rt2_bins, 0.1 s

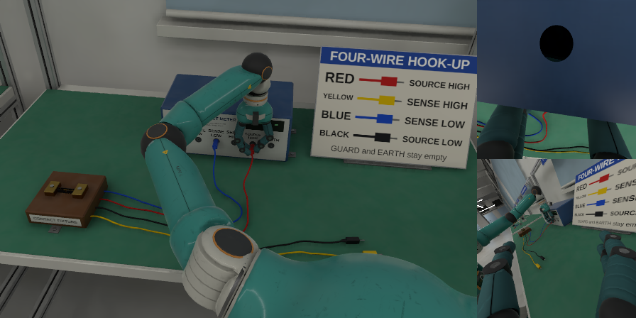R 457 -238 179, 41 91 -9, 84 -41 -37, 126, tips 0 -75 146, 12 74 147, -12 74 147. L 615 294 65, 3 1 -100, 28 -96 0, 5, tips 0 10 144, 12 -12 147, -12 -12 146. Base. Camera -344 114 768, 78 18 -60, 24 -97 2

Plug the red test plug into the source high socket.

0 128 128 128 128 128 128 0 128 128 128 128 128 128 128 128 128 129 128 128 128 128 128 255 128 128 128 128 128 128 128 128 128 128 128 128
